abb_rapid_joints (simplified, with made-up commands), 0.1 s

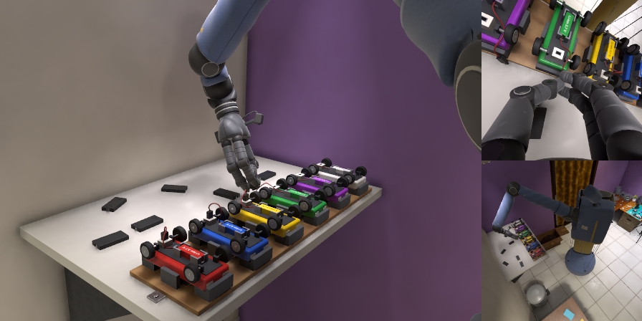R joints -20 127 -46 92 -44 62 18, 294 -848 866, -33 44 -84, 42 86 29, 0, tips 0 -6 175, 15 5 176, -15 3 177. Torso joints 587. Base. Camera 356 109 1231, -4 -95 -31, -100 3 3
MoveAbsJ [-20.4,127.2,-45.8,91.7,-43.9,61.7,17.9], v10, fine, tool0;
g_MoveTo 0.0;
Set_thumb [0.0,-5.8,174.9];
Set_index [15.2,5.0,176.0];
Set_middle [-15.2,3.3,176.8];
Set_torso [587.1];
Set_base [0.0,0.0,0.0];

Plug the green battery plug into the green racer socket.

MoveAbsJ [-21.0,127.3,-45.4,91.1,-44.0,62.2,17.7], v30, fine, tool0;
Set_thumb [0.0,-0.8,170.9];
Set_index [15.2,4.1,174.5];
Set_middle [-15.2,0.8,174.2];
